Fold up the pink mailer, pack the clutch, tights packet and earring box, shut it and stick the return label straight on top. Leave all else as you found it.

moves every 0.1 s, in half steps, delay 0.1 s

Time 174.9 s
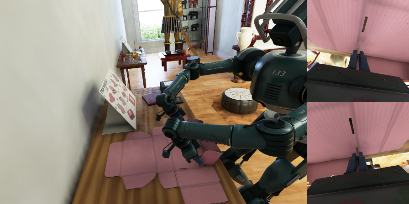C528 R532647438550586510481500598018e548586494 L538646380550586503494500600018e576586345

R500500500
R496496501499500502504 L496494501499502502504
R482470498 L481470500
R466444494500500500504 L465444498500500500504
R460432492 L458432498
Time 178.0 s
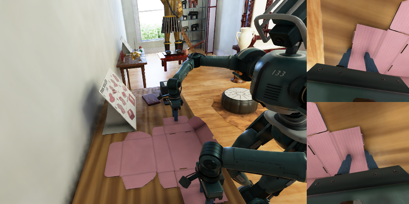C528 R521651471501600493488507599041e561582537 L534650345499600507488493599041e603583315

R502466484 L498466516
R503464478494500500500e498482495 L499464521506502500500
R504462472492500499500e499480497 L497462527508502501500
R506462466490498499500 L496462535510502501500
R506466460484498499500 L496466541515500501500
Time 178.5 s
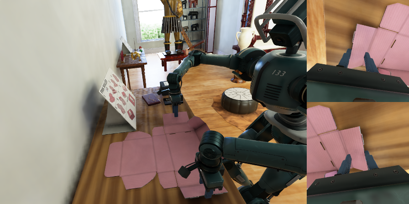C528 R521640467501599489489511599042e560577537 L533639349498599511488489599041e603580316

R506472453465498496500 L494472547533500503500
R507476449447498494500 L495476551553502506500
R507486449437498493500 L495486549565502508500
R507496456436498490500 L495496545566500506500
R506508466446498492500 L496506535556500503500
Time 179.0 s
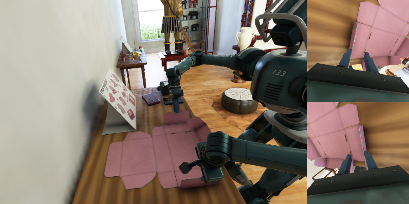C528 R522633457506585448490552585040e566583544 L532632359493585552490448585039e608585313

R504516476460500494500 L495514526542500502500
R503520484478500497500 L497520516523500502500
R500504489497500501500 L499508510501500503500
R503506492527500503500 L502506505473500499500e490476503
R501514496551500505490 L501514503449500495490
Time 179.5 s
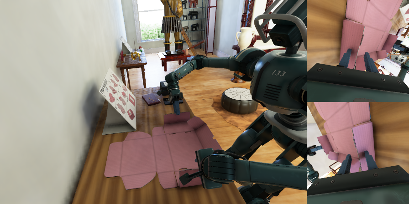C528 R523636453507580440490560579040e566587545 L532635363492580560491440579040e608587313

R499518504561500507500e452450443 L499518496437500493500
R497520514564500505480 L501518485437500493480
R497520527563502507500 L502518475437500493500
R498518531559502508500 L503518467441500492500
R497510522537500504500 L502512477463500496500
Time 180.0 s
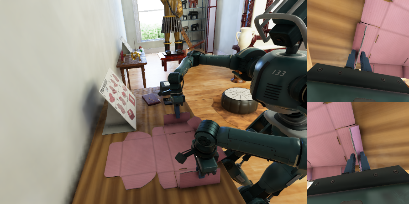C528 R522641458501600493488507599016e556576529 L532639358499600507489493599016e598578319

R499502508515500501484 L501506490485500499484
hold
R500500500
L500500500
hold
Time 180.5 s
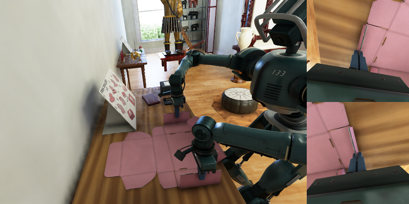C528 R522641459500600499488501599002e555575527 L532640357500600500489499599002e597578320

hold
R501488498 L499488502
R501474496 L499472504
R502458488 L498458512
R503448480502498501500e496468482 L497450520498498499500
R506444464506498500500 L496444537496498501500
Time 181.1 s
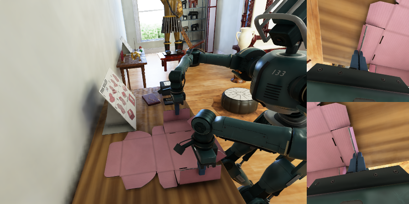C528 R522633457500600501489499599002e554571525 L532632359500600498489502599002e596574321

R507444449508498501500 L495444551492500499500e470466532
R507452437512498502500 L493452563488500498500e458462547
R508462429515498501500 L492462571485500499500
R509476425515498501500 L491476573485500499500
R509488433512498502500 L491488567487500500500
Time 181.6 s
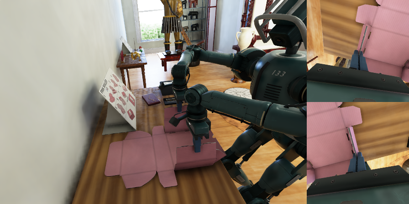C528 R524621439498599516489484598002e550563504 L530620378502599484489516598002e585566334

R506498458 L496498541494498500500
R503500486498498499500 L499500510502498501500
R498502525484498498500 L501502473518498502500
R495506557467498497512 L505504444533498503512
R494514572455498495500 L507512431545498505500
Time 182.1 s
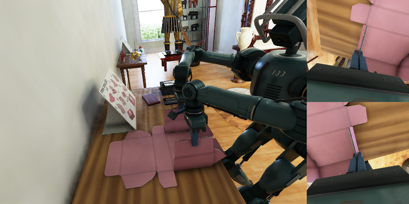C528 R524621442499600506489494599005e551565510 L530620375500600494489506599005e588568330

R492516571451500495523 L508516429549500505523
R492496565461500495500 L509496433539500503500
R486472552478500497517 L498474444525498502517
R452474521496500501500e502490501 L458474468504500501500
R413488493508500501500e471482439 L415488489490500499500
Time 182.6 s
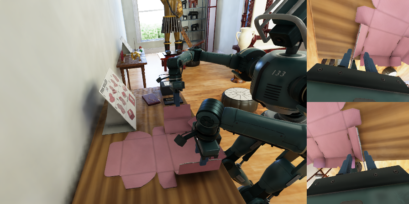C528 R518619456502597478489522597040e558571532 L528618359497597522489477597040e598573319

R397496479515500499500 L394498501484500497500
R404502479516500502500 L398504500484500498500
R426526482514500503500 L423526501487500500500
R449556489509500503500 L449554501491500501500
R470584494506500502500 L470584500493500502500
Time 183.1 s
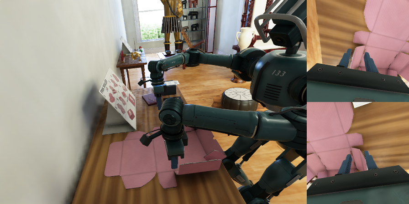C528 R495627451502599490488511599040e550571510 L504625359499599511489489599040e579574340

R488600498504500501500 L487600502496500501500
R494608498 L495608502
R496602499502502501500 L497602501497498501500
R498576499 L498576499
R500546500 L500546500
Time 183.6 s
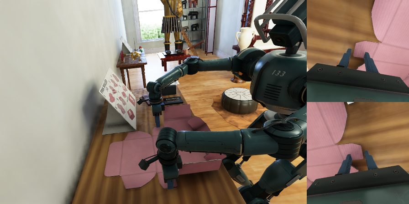C528 R494651451502600491489509599040e548584506 L503650359499600509488491599040e578586342

R500522500 L500522500
hold
R500506500 L500506500
hold
hold
R502506488500500500500 L497504514
